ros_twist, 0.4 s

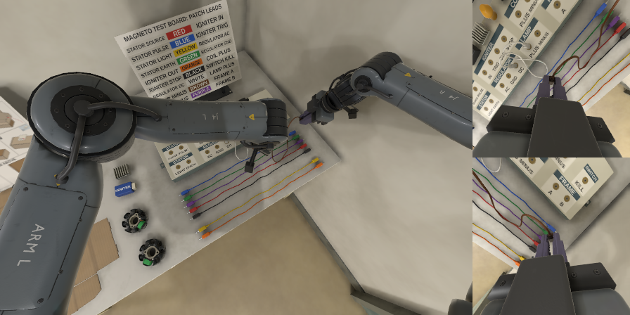R 621 -279 141, 21 26 -94, 97 -15 18, 11. L 520 -87 141, 31 -3 -95, -54 -83 -15, 11. Base. Head -3 66. Camera 219 -3 736, 40 -2 -92, -5 -100 0

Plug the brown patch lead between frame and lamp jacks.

right_twist: {linear: {x: 0.080, y: 0.078, z: -0.031}, angular: {x: 0.66, y: 0.00, z: -0.31}}
right_gripper: {position: 0.000}
left_twist: {linear: {x: 0.155, y: -0.062, z: -0.032}, angular: {x: -0.42, y: -0.49, z: 0.26}}
left_gripper: {position: 0.000}
cmd_vel: {linear: {x: 0.000, y: 0.000}, angular: {z: 0.000}}
head: {pan: 0.00, tilt: 0.00}
